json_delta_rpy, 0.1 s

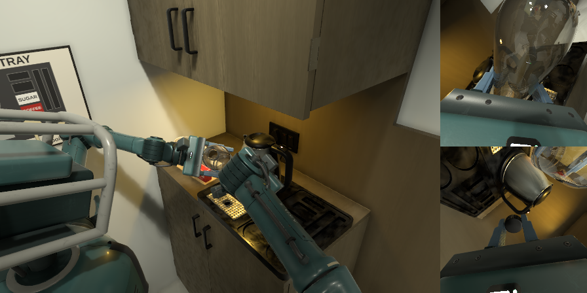R 502 16 241, 72 46 -53, -15 84 52, 32. L 480 164 201, 83 -49 -27, -49 -42 -76, 66. Base. Camera 125 -399 629, 45 75 -49, 84 -53 -5

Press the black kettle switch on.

{"right": {"position": {"x": -15.5, "y": -2.7, "z": 2.9}, "rotation": {"roll": -5.6, "pitch": -2.8, "yaw": 6.4}, "grip": 0.18}, "left": {"position": {"x": 0.1, "y": -0.3, "z": 0.1}, "grip": 0.55}}
